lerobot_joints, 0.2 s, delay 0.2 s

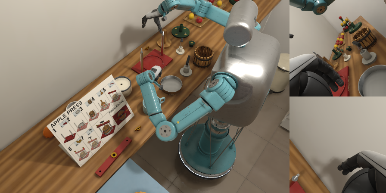R joints 99 13 -62 86 54 -103 60, 558 -44 343, 0 0 -100, 100 0 0, 96, tips 15 -12 123, 21 106 124, 4 106 125. L joints 45 51 -34 114 100 -69 -38, 416 148 172, 3 -28 -96, -14 95 -29, 29, tips 15 -25 125, 21 -69 126, 4 -69 125. Torso joints 338. Base. Camera 17 974 1221, 31 -52 -80, -87 -49 -2
{"right_j1.pos": 98.6, "right_j2.pos": 13.3, "right_j3.pos": -62.1, "right_j4.pos": 85.7, "right_j5.pos": 54.3, "right_j6.pos": -103.3, "right_j7.pos": 59.8, "right_grip.pos": 100, "right_thumb_x.pos": 15.0, "right_thumb_y.pos": -12.0, "right_thumb_z.pos": 123.1, "right_index_x.pos": 21.2, "right_index_y.pos": 105.6, "right_index_z.pos": 124.3, "right_middle_x.pos": 4.0, "right_middle_y.pos": 106.3, "right_middle_z.pos": 125.3, "left_j1.pos": 45.0, "left_j2.pos": 51.4, "left_j3.pos": -33.9, "left_j4.pos": 114.3, "left_j5.pos": 99.9, "left_j6.pos": -68.7, "left_j7.pos": -37.8, "left_grip.pos": 30, "left_thumb_x.pos": 15.4, "left_thumb_y.pos": -24.7, "left_thumb_z.pos": 124.7, "left_index_x.pos": 21.0, "left_index_y.pos": -68.5, "left_index_z.pos": 125.6, "left_middle_x.pos": 4.2, "left_middle_y.pos": -69.0, "left_middle_z.pos": 125.3, "t1.pos": 338.0, "forward.pos": 0.0, "left.pos": 0.0, "turn_left.pos": 0.0}

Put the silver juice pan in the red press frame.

{"right_j1.pos": 98.6, "right_j2.pos": 13.3, "right_j3.pos": -62.1, "right_j4.pos": 85.7, "right_j5.pos": 54.3, "right_j6.pos": -103.3, "right_j7.pos": 59.7, "right_grip.pos": 100, "right_thumb_x.pos": 15.0, "right_thumb_y.pos": -12.0, "right_thumb_z.pos": 123.1, "right_index_x.pos": 21.2, "right_index_y.pos": 105.6, "right_index_z.pos": 124.3, "right_middle_x.pos": 4.0, "right_middle_y.pos": 106.3, "right_middle_z.pos": 125.3, "left_j1.pos": 45.6, "left_j2.pos": 41.4, "left_j3.pos": -38.5, "left_j4.pos": 103.2, "left_j5.pos": 104.9, "left_j6.pos": -76.3, "left_j7.pos": -57.3, "left_grip.pos": 30, "left_thumb_x.pos": 15.3, "left_thumb_y.pos": -25.4, "left_thumb_z.pos": 124.4, "left_index_x.pos": 21.0, "left_index_y.pos": -68.4, "left_index_z.pos": 125.7, "left_middle_x.pos": 4.3, "left_middle_y.pos": -69.1, "left_middle_z.pos": 125.2, "t1.pos": 338.0, "forward.pos": 0.0, "left.pos": 0.0, "turn_left.pos": 0.0}
